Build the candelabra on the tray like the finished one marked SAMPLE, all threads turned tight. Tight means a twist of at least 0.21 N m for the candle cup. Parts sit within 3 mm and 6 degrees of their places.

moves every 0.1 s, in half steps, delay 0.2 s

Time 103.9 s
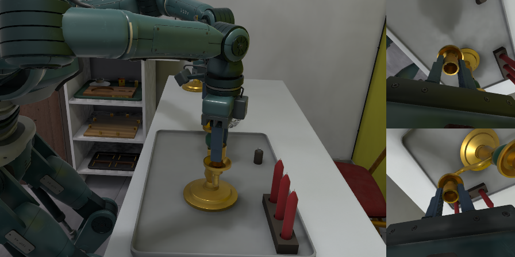C524 R513585407500600500539500592029e451520367 L513584464500600500561500421029e471524526

R502504500502608500500 L500506500500608500500
R502504500502610500500e498492502 L500506502500608500500
R502504500502610500500e500504498 L500506502500608500500
R502504500502608500500 L500504502500608500500
R502504500502608500500 L500504500500608500500
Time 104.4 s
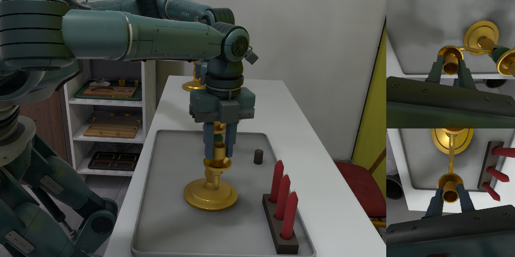C524 R513585407500600500600500507029e451520366 L513584464500600500457500410029e471527527

R502504500500608500500 L500504502500608500500
R502504500500608500500 L500504502502606500500
R502504498502608498500 L500504500502606500500
R504504498502608498500 L500504500502608500500
R504504498500608500500 L502504502500608500500
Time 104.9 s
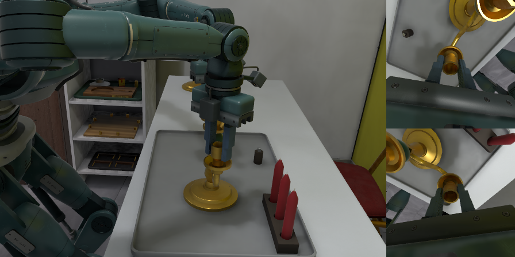C524 R513585407500600500559500419029e451520366 L513584464500600500401500487029e472529528

R504504498500608500500 L502504502500608500500
R504504498500608500500 L502504502502606500500
R504502498500610500500e500506498 L502504502502608500500
R502502498500610500500 L502504502500608500500
R502502498500608500500 L502504502502608500500
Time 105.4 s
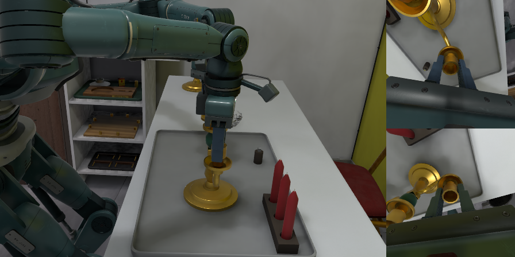C524 R513585407500600500464500407029e451520367 L513584464500600500435500576029e472531528

R502502496502608500500 L502504502502608500500
R502502496502608500500 L502504502500606500500
R502502498500608500500 L502504502500606500500
R502502496500608500500e500510496 L502504502500606500500
R502502496500608500500 L502504500500600500500
